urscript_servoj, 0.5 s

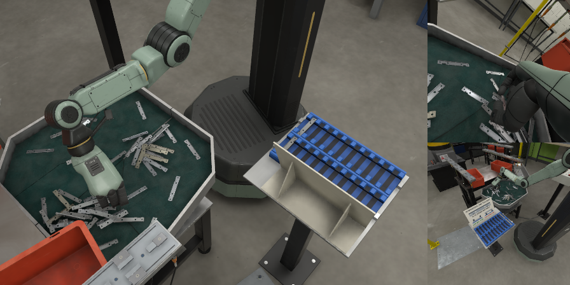R joints -21 39 60 36 -89 -75, 628 343 49, 0 0 -100, -15 99 0, 6, tips 22 38 129, 24 74 131, 8 53 90, -13 48 79. Torso joints 452. Base. Camera 620 923 1010, -26 -52 -81, -89 45 -1
servoj([-0.3656, 0.6761, 1.0406, 0.6278, -1.5600, -1.3069])
rq_move(242)
set_thumb([0.022, 0.038, 0.129])
set_index([0.024, 0.074, 0.131])
set_middle([0.008, 0.053, 0.090])
set_ring([-0.013, 0.048, 0.079])
set_torso([0.452])
set_base([0.000, 0.000, 0.0000])

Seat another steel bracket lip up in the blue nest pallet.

servoj([-0.3697, 0.5984, 1.1268, 0.6423, -1.5582, -1.2996])
set_thumb([0.022, 0.039, 0.129])
set_index([0.023, 0.074, 0.131])
set_base([0.000, 0.000, -0.0006])
